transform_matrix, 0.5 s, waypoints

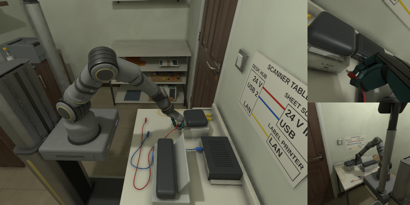R 499 107 887, -2 10 -99, 91 -40 -6, 6, tips 13 31 104, 20 50 105, 4 49 104. Base. Camera 418 -511 1494, -5 81 -59, 100 4 -2
matrix: 0.408 0.913 -0.020 0.499 0.909 -0.404 0.102 0.107 0.085 -0.060 -0.995 0.887; gripper: 0.006; thumb: 0.013 0.031 0.104; index: 0.020 0.050 0.105; middle: 0.004 0.049 0.104
base: 0.000 0.000 0.000

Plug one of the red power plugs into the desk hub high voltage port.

matrix: 0.750 0.661 0.017 0.581 0.646 -0.738 0.197 -0.004 0.142 -0.137 -0.980 0.898; gripper: 0.000; thumb: 0.016 0.049 0.096; index: 0.018 0.039 0.101; middle: 0.004 0.041 0.100
